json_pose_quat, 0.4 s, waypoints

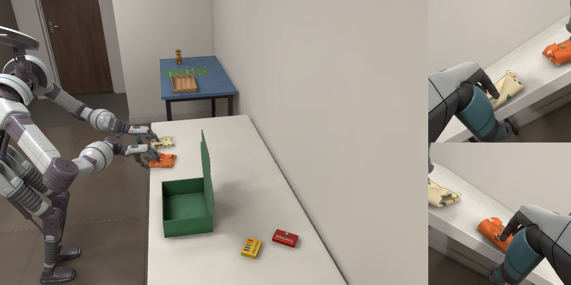R 698 -109 -2, 47 -1 -88, 88 -2 47, 37, tips 21 20 153, 21 100 155, 9 54 93. L 700 116 -1, 45 -1 -89, -89 0 -45, 37, tips 22 -20 153, 21 -100 155, 9 -55 93. Base. Camera 795 -1890 1041, 13 87 -47, 99 -16 -3
{"right": {"position": [0.698, -0.109, -0.002], "rotation": [0.173, 0.695, 0.678, 0.167], "gripper": 0.037, "thumb": [0.021, 0.020, 0.153], "index": [0.021, 0.100, 0.155], "middle": [0.009, 0.054, 0.093]}, "left": {"position": [0.700, 0.116, -0.001], "rotation": [0.159, -0.686, 0.690, -0.166], "gripper": 0.037, "thumb": [0.022, -0.020, 0.153], "index": [0.021, -0.100, 0.155], "middle": [0.009, -0.055, 0.093]}, "base": [0.000, 0.000, 0.000]}

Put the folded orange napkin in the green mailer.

{"right": {"position": [0.667, -0.109, -0.019], "rotation": [0.298, 0.650, 0.635, 0.292], "gripper": 0.033, "thumb": [0.021, 0.021, 0.153], "index": [0.022, 0.091, 0.155]}, "left": {"position": [0.671, 0.117, -0.017], "rotation": [0.285, -0.645, 0.645, -0.294], "gripper": 0.035, "thumb": [0.021, -0.020, 0.153], "index": [0.021, -0.093, 0.155], "middle": [0.008, -0.054, 0.093]}}
